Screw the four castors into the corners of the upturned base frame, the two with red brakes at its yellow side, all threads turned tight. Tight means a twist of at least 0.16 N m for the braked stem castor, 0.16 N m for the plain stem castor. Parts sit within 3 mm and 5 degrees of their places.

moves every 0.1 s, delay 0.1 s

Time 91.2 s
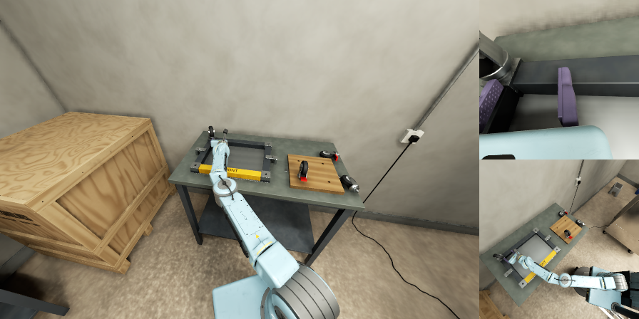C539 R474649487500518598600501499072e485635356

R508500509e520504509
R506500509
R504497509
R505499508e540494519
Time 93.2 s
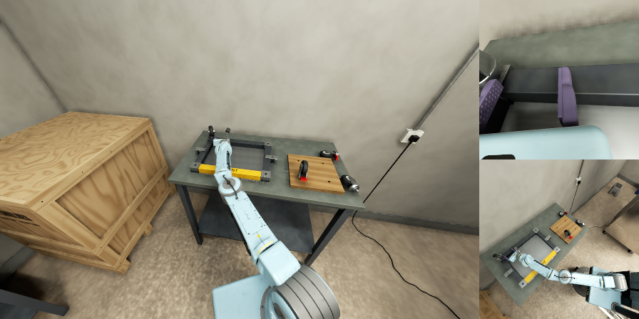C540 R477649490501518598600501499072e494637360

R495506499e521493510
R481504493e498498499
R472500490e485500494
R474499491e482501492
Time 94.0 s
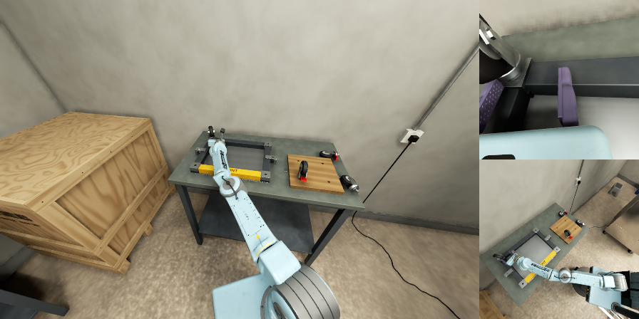C540 R469649487500519598600501500072e492637359

R513499497
R510500499e493495497
R509500504e507504504
R508502508e517508509
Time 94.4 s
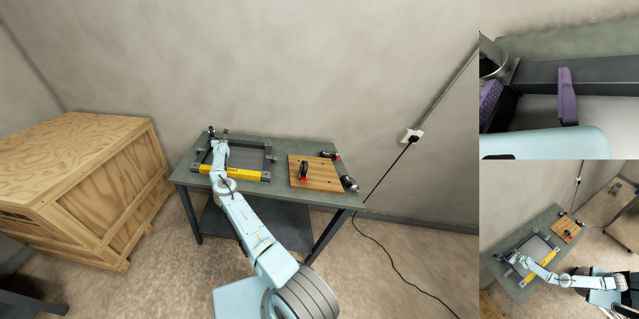C539 R474649487500518598600501499072e485634356

R507500509e523506511
R505498509
R504497509
R503504504499500500500e536493515
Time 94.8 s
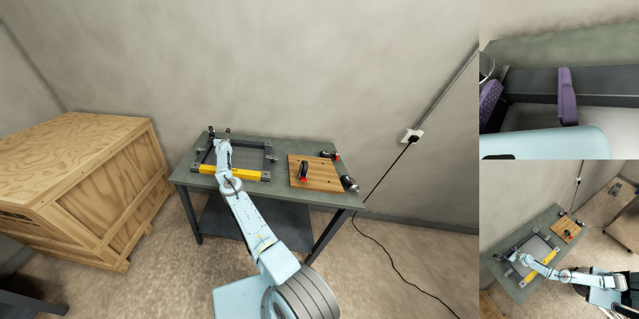C540 R477649490501518598600501499072e495637360

R492507498e515495506
R479507492e498498499
R473502490e487500495
R473497491e479501491
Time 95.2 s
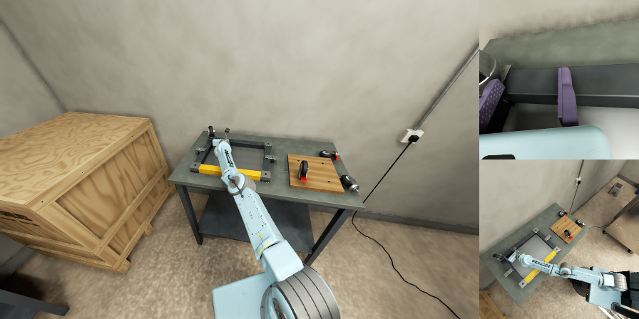C539 R474650490501518598600501499068e502635364

R483495493e469507486
R495498494
R504501494
R516502497
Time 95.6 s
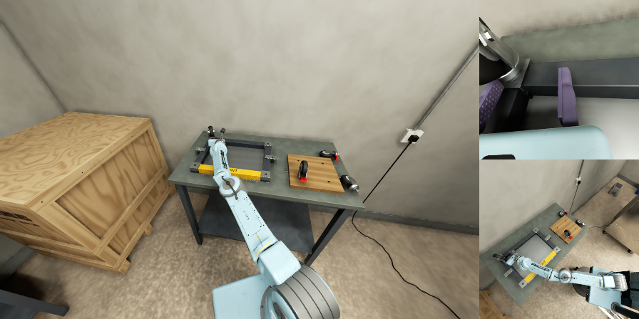C539 R469649488500519598600501500072e491637359

R513499497501501500500
R509500500
R508501505
R509501509
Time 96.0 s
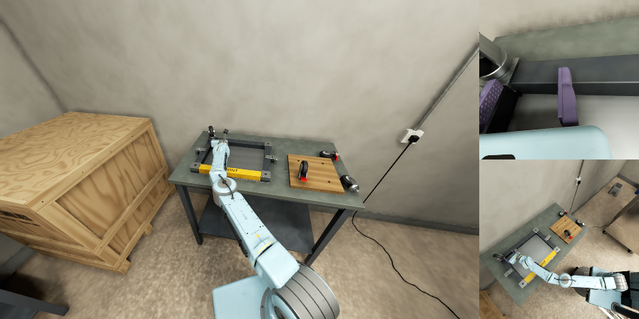C539 R474649487501518598600501499072e486634356

R506501509
R505497509500499500500
R506499509e539494517
R499503502499500500500e530493513
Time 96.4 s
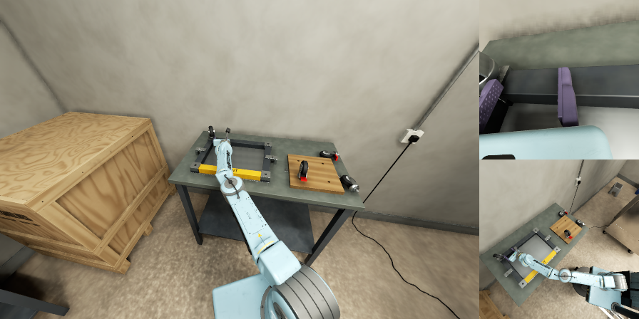C540 R477649491501518598600501499072e496636361

R487507495e508497503
R475502491500500500500e490499496
R473500490e485500494
R476496492e478503490
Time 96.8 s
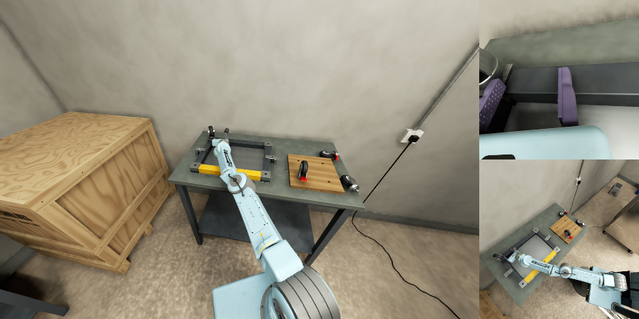C539 R474650490502518598600501498067e501635364

R487497494e467508484
R500500495e465508483
R514502496
R515500498
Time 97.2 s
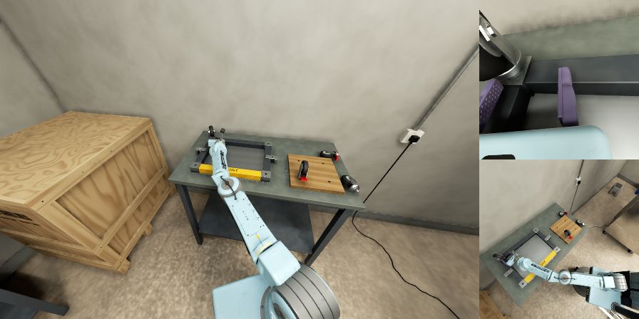C540 R470649487501519598600500499072e490637358

R510500498501500500500
R510500502
R508500506
R508501509
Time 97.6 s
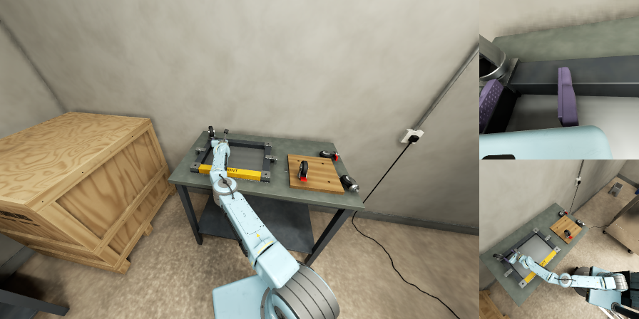C539 R475649487501518598600501499072e486634356

R506500509
R505498509
R504502507499500500500e540493517
R494506499e524493510
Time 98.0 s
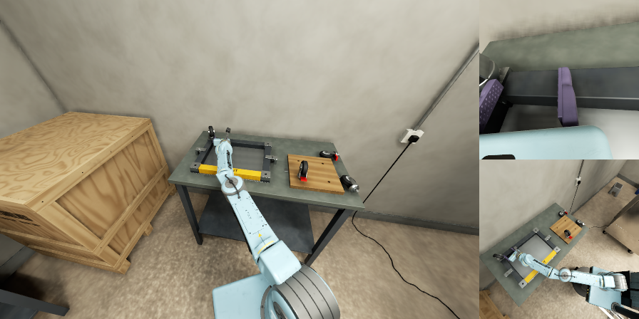C540 R477649491501518598600500499072e497636362

R481504493e500497501
R472500490
R473498491e481501491
R481495493e471507487
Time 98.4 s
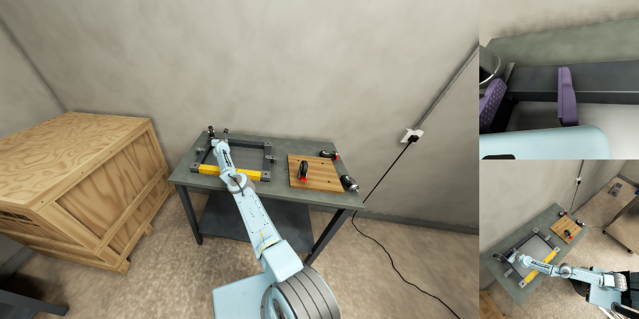C539 R473650490502518598600501498065e500635363

R492497494e464509483
R504500496
R516501497
R514499498501500500500
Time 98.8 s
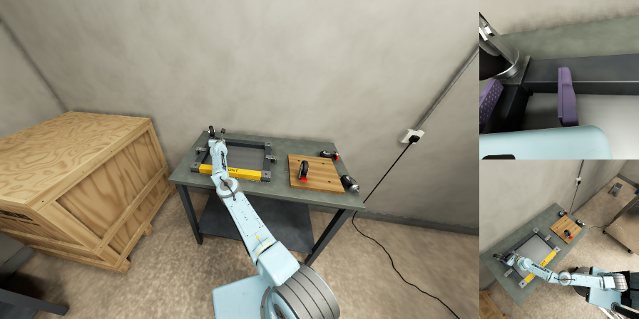C539 R470649487501519598600500499072e489637358

R508500497
R504501498500501500500
R501501499
hold
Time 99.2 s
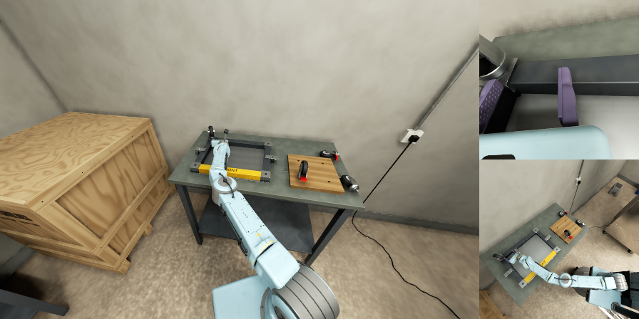C539 R474649486501518598600501499072e484632356

hold
hold
R503499504
R506500507
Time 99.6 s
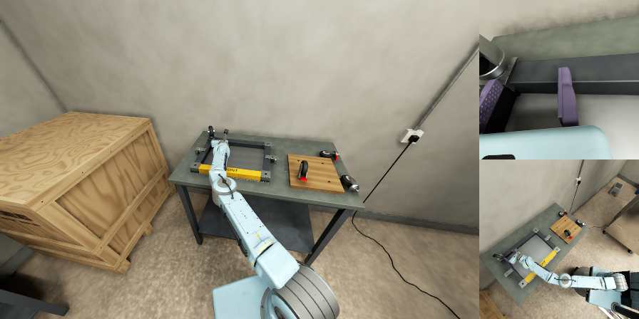C540 R474650486501519598600500499072e484633355

R508501509
R505501509
R504496510500499500500
R506500508e540494518
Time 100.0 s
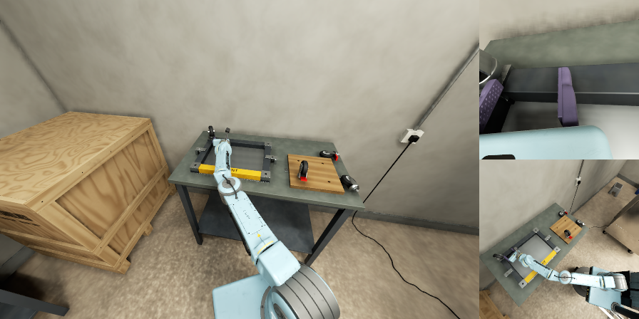C539 R477649490501518598600500498072e493636360

R499504501499500500500e526493511
R485510494e507498503
R477507491e494500498
R472498490e485499494
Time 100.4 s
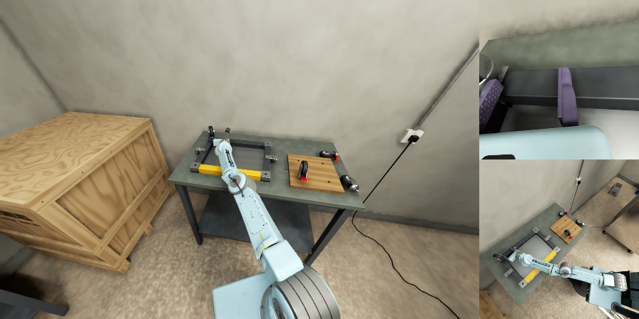C540 R475650491501519598600501498070e502634364

R477495492e473505488
R490497494
R502499495501499500500
R515501497
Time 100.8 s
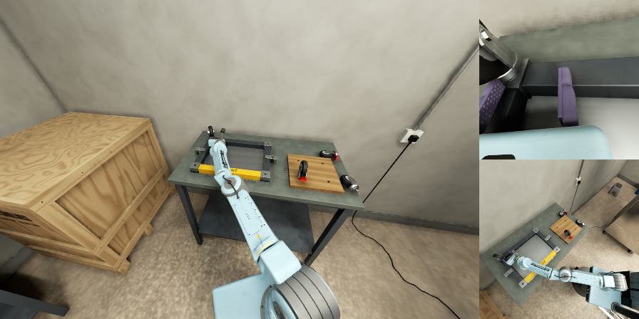C540 R469649488500519598600501500072e493636360

R516499497
R511500499
R507501503
R508501508
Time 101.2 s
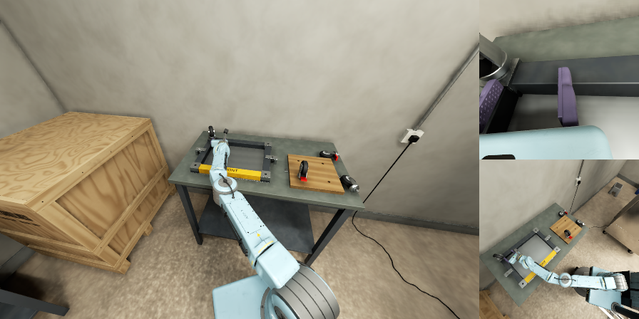C539 R474649487500519598600501499072e485633356

R507500509
R506498509
R505497509
R503504505e537496516
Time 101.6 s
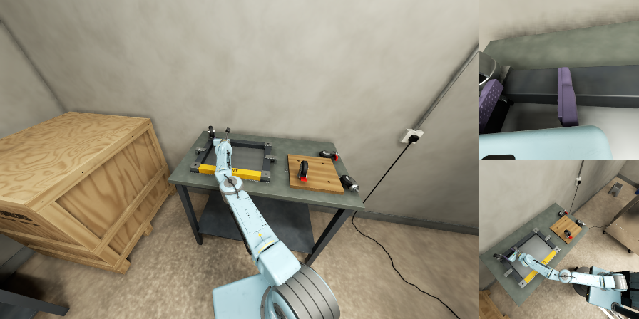C540 R477649490501518598600501499072e494636360

R492507498499500500500e517496507
R479505492e496498499
R472499490e486499495
R474497491e481501493
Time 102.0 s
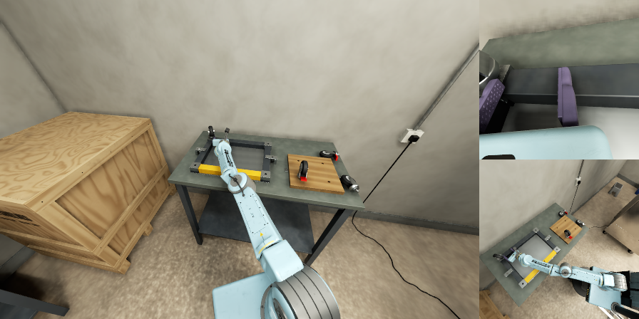C540 R474650490502519598600501498068e502634364

R482495494501498500500e471506487
R494498495
R508502496
R516501497500501499500
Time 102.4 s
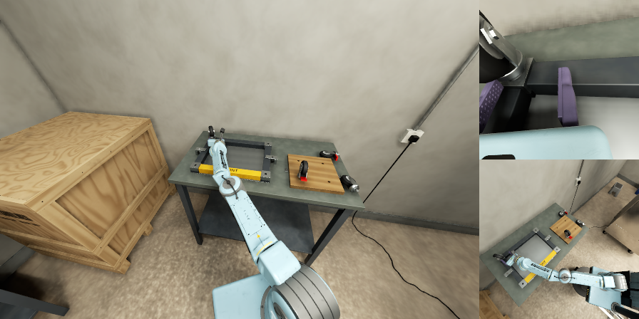C540 R469649488500518598600501500072e492636359

R512499497500501499500
R510500499
R508500503
R508501508
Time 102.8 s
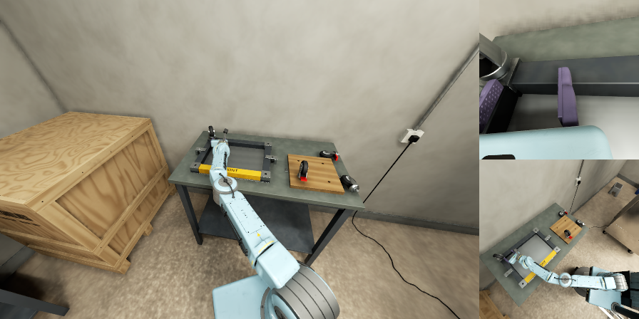C539 R474649487501519598600500499072e485632356

R507501509
R506499509
R505497509500499501500
R503504505500500500500e538497516
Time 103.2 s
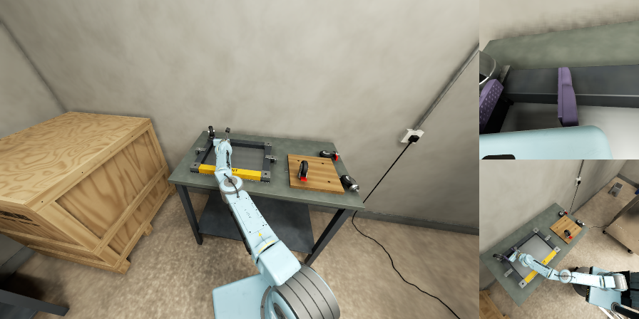C540 R477649490501518598600500499072e494635360

R491506498e520496508
R479507492
R474501490499500500500
R473498491499499500500e480500491
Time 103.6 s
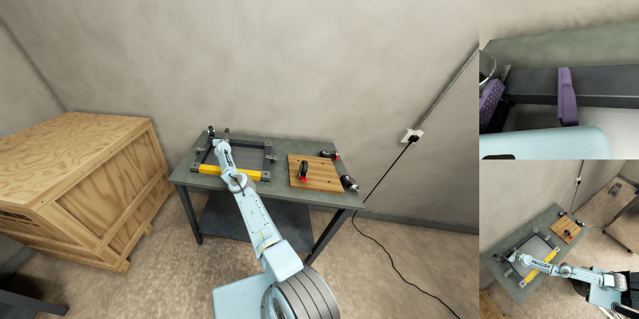C539 R474650490502518598600500498068e502634364

R482495494501498500500e471505486
R495498495501498500500e463505483
R509501496e469499485
R516500497
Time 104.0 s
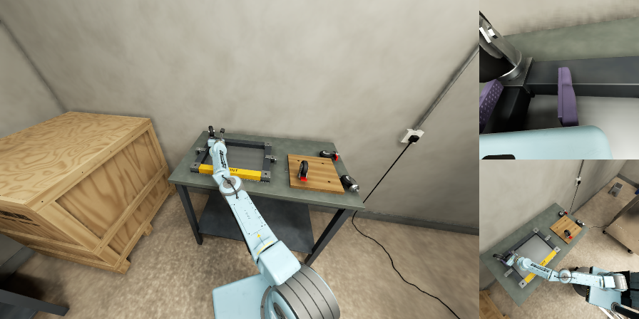C540 R469649488500518598600500500072e491636359

R512500497
R509500500
R508501504
R508501508
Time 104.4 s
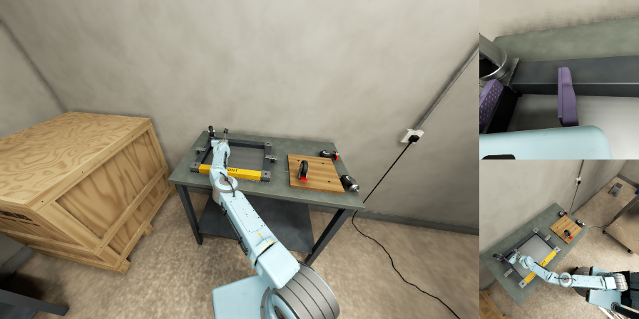C539 R474649487500519598600500500072e486631357

R506500509
R506498510
R506500509e539501516
R500504503e532497513
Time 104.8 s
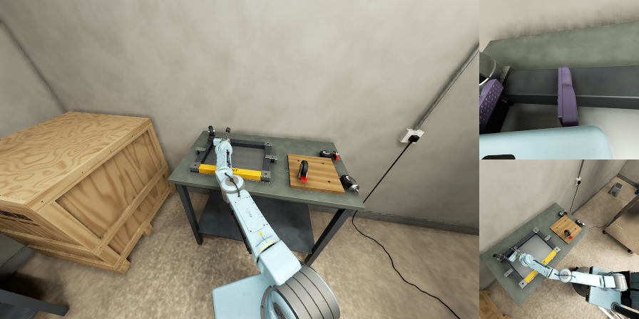C540 R477648491501519598600500499072e495635361

R487505496e508499503
R476503491499500500500e490500496
R473500490e485499495
R475496492500499500500e479501491
